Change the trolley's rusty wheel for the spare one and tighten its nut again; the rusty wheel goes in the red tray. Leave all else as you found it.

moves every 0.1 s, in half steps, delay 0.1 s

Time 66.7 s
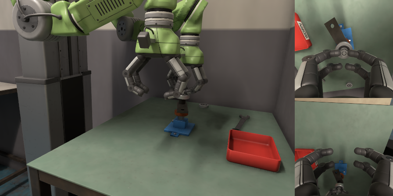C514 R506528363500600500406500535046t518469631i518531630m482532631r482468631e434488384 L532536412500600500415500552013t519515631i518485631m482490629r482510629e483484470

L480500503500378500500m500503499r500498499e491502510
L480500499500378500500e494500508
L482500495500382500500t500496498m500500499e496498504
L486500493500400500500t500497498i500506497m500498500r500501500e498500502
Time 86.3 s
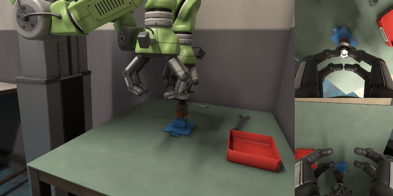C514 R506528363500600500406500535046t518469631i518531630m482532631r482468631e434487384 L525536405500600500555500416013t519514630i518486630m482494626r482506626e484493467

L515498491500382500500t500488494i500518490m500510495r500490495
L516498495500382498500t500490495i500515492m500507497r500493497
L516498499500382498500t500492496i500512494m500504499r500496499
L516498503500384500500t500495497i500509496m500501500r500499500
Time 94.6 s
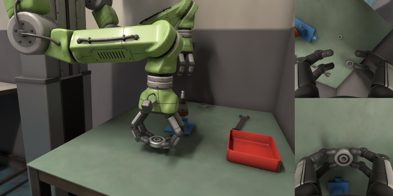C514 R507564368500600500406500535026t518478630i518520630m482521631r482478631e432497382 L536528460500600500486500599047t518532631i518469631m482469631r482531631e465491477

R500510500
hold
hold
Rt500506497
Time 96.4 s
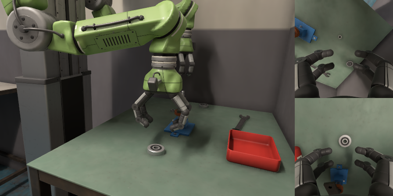C514 R511548375501600499405501531053t518466634i518534635m482535635r482465634e434493379 L536528460500600500486500599047t518532631i518469631m482469631r482531631e465491477

R550438581500488502500
R551446585500488500500
R548458581502488500500
R538470566502490500500
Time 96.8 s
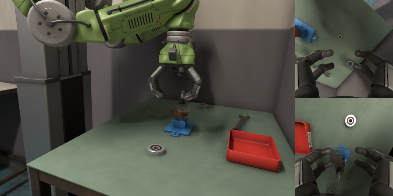C514 R521534391500600499403500523053t518466635i518534635m482535635r482465634e448490376 L536528460500600500486500599047t518532631i518469631m482469631r482531631e465491477

R527490548502492500500
R518516535502494500500
R511548521
R504572508 L498500500
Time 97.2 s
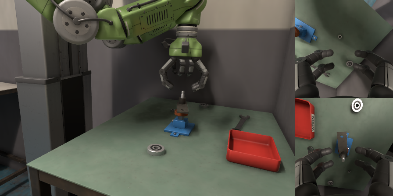C514 R528532403499600500401500517053t518466635i518534635m482535635r482465634e458489378 L536528460500600500486500599047t518532631i518469631m482469631r482531631e465491477

R500572500 L498500500
R498554500
R498530500
R498510500500498498500
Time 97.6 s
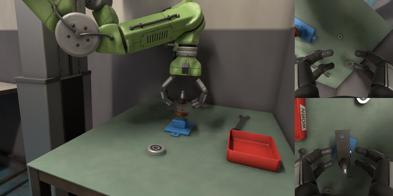C514 R529545404499600500401499516053t518466635i518534635m482535635r482465634e458496378 L536529460500600500486500599047t518532631i518469631m482469631r482531631e465492477

hold
hold
hold
hold
Rt500506496i500495496m500495496r500506496
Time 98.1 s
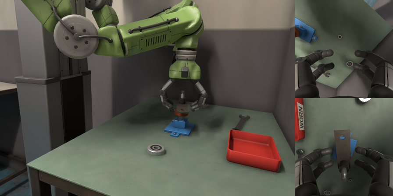C514 R529547404500600500401500516053t518466635i518534635m482535635r482465634e457497378 L536529460500600500486500599047t518532631i518469631m482469631r482531631e465492477

R500498502500496500500t500512496i500490496m500489496r500511496 L498500500500498500500
Rt500511497i500489496m500489496r500512497
Ri500491498m500491498r500510499 L498498500500500500500
Rt500503500m500494500r500505500
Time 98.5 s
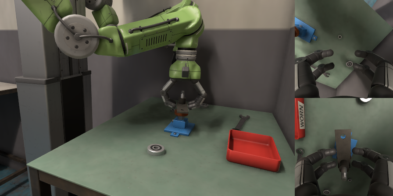C514 R529547404500600500401500514031t518477631i518524631m482524631r482477631e457497378 L536529460500600500486500599047t518532631i518469631m482469631r482531631e465491477

Rt500505500i500495500m500495500
Rt500503498i500495498m500495498r500505498
Rt500511494i500484492m500484491r500517491
Rt500517489i500474483m500474483r500527482
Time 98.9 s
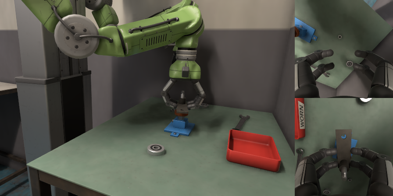C514 R529547404500600500401500514028t518478631i518522631m482522631r482478631e457497378 L536528460500600500486500599047t518532631i518469631m482469631r482531631e465491477

Rt500519489i500472482m500472482r500529481
Rm500473483
Ri500474485r500527484 L498500500
Rt501517490
Rr500526484
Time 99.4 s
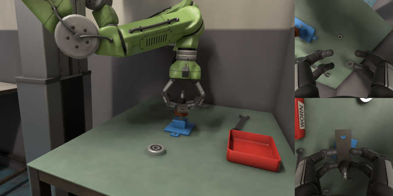C514 R529547404500600500401500514025t518480630i518521629m482521629r482480629e457497378 L536529460500600500486500599047t518532631i518469631m482469631r482531631e465491477

hold
hold
R498490500t499516491m500474485r500526485
R498476500
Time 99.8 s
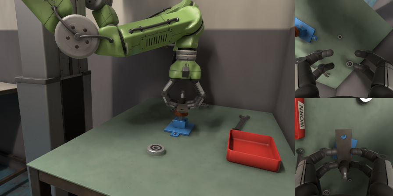C514 R529547404500600500401500514025t519480629i518521629m482521629r482480629e457497378 L536529460500600500486500599047t518532631i518469631m482469631r482531631e465491477

R498454500
R498434500t501516491i500475486m500475485r500525485
R498426500
R498426500t501517491i500474485m500474484r500526485 L498500498
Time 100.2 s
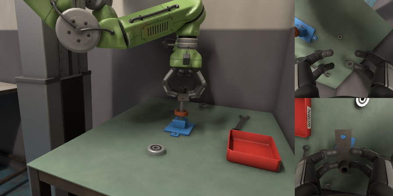C514 R529534404500600500401500514025t519480630i518521629m482521629r482480629e458492379 L536529460500600500486500599047t518532631i518469631m482469631r482531631e465491477

R500444500 L497500484
R498466498 L494500466
R487486487t500516491i500475486m500475485r500525486 L491500437
R471496474t500515491i500476487m500476486r500524487 L487502411500502500500
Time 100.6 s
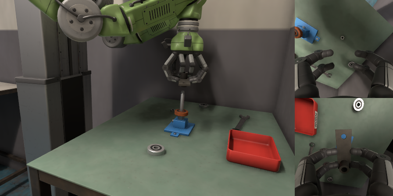C514 R528527404500600500401500514025t519480630i518521629m482521629r482480629e459487379 L535529455500600500486500599047t518532631i518469631m482469631r482531631e466491478

R449502451i500477487r500523487 L484504395
R430506430t499515492m500477487 L484504389
R418506419 L484502387
R414508417 L484502389498502500500
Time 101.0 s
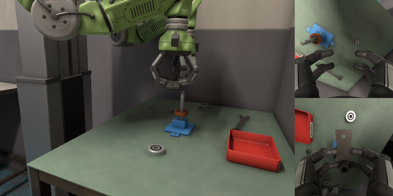C514 R517527392500600500401500514025t518480630i518521629m482521629r482480629e448487376 L533530433500600501487499599047t518532631i518469631m482469631r482531631e473489478

R416508419 L484508393
R422508426 L487518401
R439504443 L492546429
R460502464 L496572458
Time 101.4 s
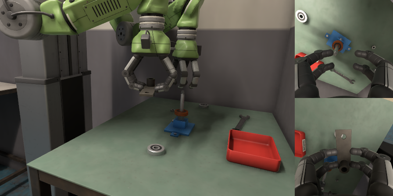C514 R500529375501600501401501514025t518480630i518521629m482521629r482480629e426488380 L529535410500600501488499599047t518532631i518469631m482469631r482531631e483490469

R481502483 L497588482
L500586492
R498500500 L500564498
L500540500
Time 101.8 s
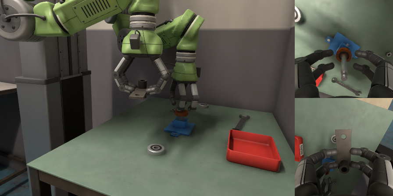C514 R497529373500600500401500514025t518480630i518521629m482521629r482480629e424488382 L529550408499600501488499599047t518532631i518469631m482469631r482531631e483496468

L500518502
hold
hold
hold
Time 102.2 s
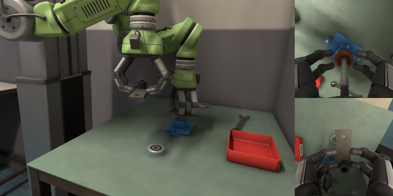C514 R497529373500600500401500514025t518480630i518521629m482521629r482480629e424488382 L529554408500600500488500599047t518532631i518469631m482469631r482531631e483498469

hold
L500500502t500495500i500506500m500506500r500494500
L500500502498502500500t500490500i500512500m500511500r500489500
Lt500489500m500511500r500489500
Rt501514492i500478488m500478487r500522488 Lt500497499i500503499m500503499r500497499
Lt500493496i500511494m500511494r500489494
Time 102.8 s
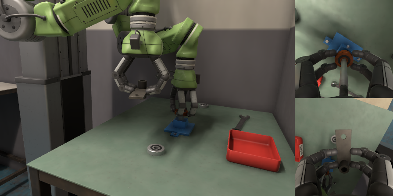C514 R497529373500600500401500514025t518480630i518521629m482521629r482480629e424488381 L529554408500600499489501599028t518522631i518478631m482478631r482522631e483498469

Lt500487492i500520487m500519488r500481488
Lt500488494i500518490m500518490r500482490
hold
Lm500517491r500484491
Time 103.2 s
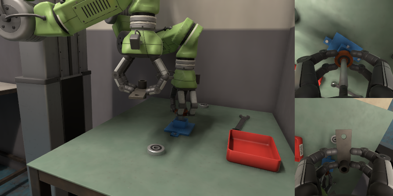C514 R497529373500600500401500514025t519480630i518521629m482521629r482479630e424488381 L529554408500600499489501599027t519521630i518479630m482479629r482521629e483498469

Lt500490494i500516491m500516492r500485492
Lt500491495i500515492m500514493r500486493
L500496502t500492496i500514493m500514494r500487494
L500488502i500513493m500513494r500488494
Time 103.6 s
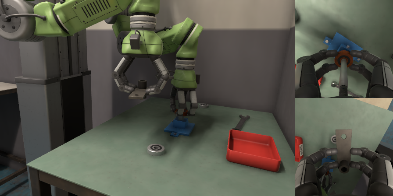C514 R497529373500600500401500514025t519480630i518521629m482521629r482479630e424488381 L529554408500600499489501599026t519521630i518479630m482479629r482521629e483498469

L500474502t500493496i500513494m500512495
L500448502m500513494
L500424502m500512494
L500414502t499492495i500514492m500513493r500487493
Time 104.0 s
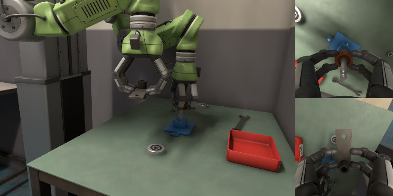C514 R497529372500600500401500514025t519480630i518521629m482521629r482479630e424488381 L529546408500600499489501599026t519521630i518479630m482479629r482521629e483496469

L500418502t499491495i500516492m500515493r500485493e509466488
L500438502i500516491m500516492r500485492e507476490
L502458498m500516492
L509482490502504500500
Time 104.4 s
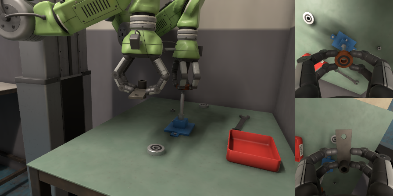C514 R497529373500600500401500514025t519480630i518521629m482521629r482479630e424488382 L529532408500600499489501599027t518522630i518479630m482479630r482521629e484490467

L519496479502508500500
L538504460500516500500t500494497i500511495m500510495r500490496
L555508443500524500500t500493496m500511494r500490495
L566522436500528500500t500492495i500513493m500513493r500488494
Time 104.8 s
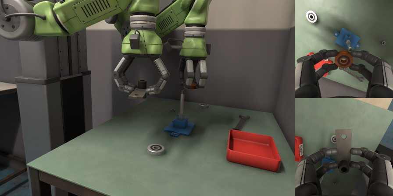C514 R497529373500600500401500514025t519480630i518521629m482521629r482479630e424488381 L537531400500600500500500600027t518522630i518479630m482479630r482521629e491488458

L568538434498528500500t500491495i500515492m500514492r500486493
L564548435498526500500t500490495m500515492r500485493
L562552437498526498500t500490494r500485492
L561556439498526498500
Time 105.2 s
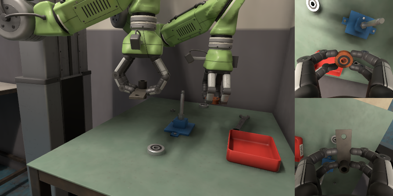C514 R497529372500600500401500514025t519480630i518521629m482521629r482479630e424488381 L551541386499600501519499598027t518522630i518479630m482479630r482521629e503490445

L561556439496526498500
L557552441496526498500
L553548447498524496500
L540536460498518496500
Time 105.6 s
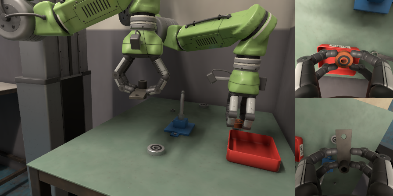C514 R497529372500600500401500514025t519480630i518521629m482521629r482479630e424488381 L562551375498600501534500594027t518522630i518479630m482479630r482521629e512488435

L525522475496512496500
L511510491496506498500
hold
Lt500492495i500513493m500513493r500488494
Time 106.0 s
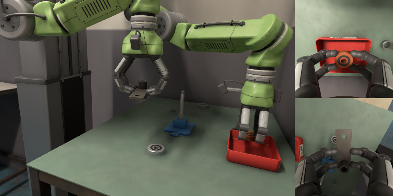C514 R497529372500600500401500514025t519480630i518521629m482521629r482479630e424488381 L567556370499600500541500591027t518522630i518479630m482479630r482521629e517484429

Lt500494497i500510496m500510496r500491496
hold
L500498500m500510495
Li500510495
